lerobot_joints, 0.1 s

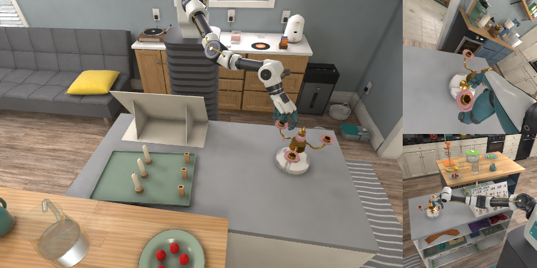R joints 35 51 50 29 -60 17, 462 -725 159, 0 1 -100, 71 -71 0, 69, tips 15 5 125, 24 88 126, 6 89 125, -10 41 63, -21 39 57. Torso joints 462. Base. Camera 218 -1523 798, -10 73 -68, 99 12 -3
{"j1.pos": 34.8, "j2.pos": 50.7, "j3.pos": 50.0, "j4.pos": 29.4, "j5.pos": -60.2, "j6.pos": 17.3, "grip.pos": 71, "thumb_x.pos": 14.8, "thumb_y.pos": 5.1, "thumb_z.pos": 124.5, "index_x.pos": 24.0, "index_y.pos": 88.3, "index_z.pos": 125.8, "middle_x.pos": 6.0, "middle_y.pos": 88.8, "middle_z.pos": 125.4, "ring_x.pos": -9.8, "ring_y.pos": 40.6, "ring_z.pos": 62.8, "little_x.pos": -21.3, "little_y.pos": 39.3, "little_z.pos": 57.2, "t1.pos": 462.0, "forward.pos": 0.0, "left.pos": 0.0, "turn_left.pos": 0.0}

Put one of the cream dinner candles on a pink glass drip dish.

{"j1.pos": 32.0, "j2.pos": 53.2, "j3.pos": 54.6, "j4.pos": 30.7, "j5.pos": -63.1, "j6.pos": 21.3, "grip.pos": 71, "thumb_x.pos": 14.6, "thumb_y.pos": 5.4, "thumb_z.pos": 124.5, "index_x.pos": 24.0, "index_y.pos": 88.7, "index_z.pos": 125.0, "middle_x.pos": 6.0, "middle_y.pos": 88.7, "middle_z.pos": 125.3, "ring_x.pos": -9.8, "ring_y.pos": 40.6, "ring_z.pos": 64.4, "little_x.pos": -21.4, "little_y.pos": 39.3, "little_z.pos": 58.9, "t1.pos": 462.1, "forward.pos": 0.1, "left.pos": 0.0, "turn_left.pos": 0.0}
